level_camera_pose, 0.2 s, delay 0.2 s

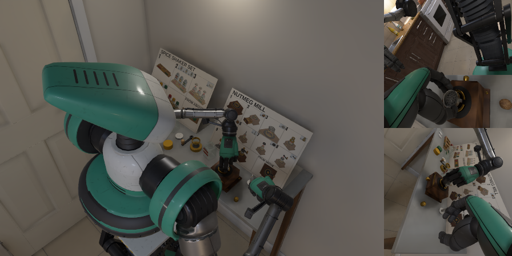R 244 1017 678, 21 96 20, -44 -9 89, 27, tips 15 26 124, 24 68 126, 6 68 125, -10 40 66, -21 39 60. L 131 1074 883, 3 100 0, 12 0 99, 33, tips 15 -22 124, 23 -70 125, 6 -71 125, -10 -42 56, -22 -42 51. Base. Camera 2051, 0 70 72, 100 1 0
R561754419521596520456491589027t500500500i500500500m500500500r500500500l500500500 L533769471503600500512500599033t500500500i500500500m500500500r500500500l500500500 B500500500

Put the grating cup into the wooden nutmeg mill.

Rl500501500 L533772471503600501513499599019t502478495i499511497m500510496
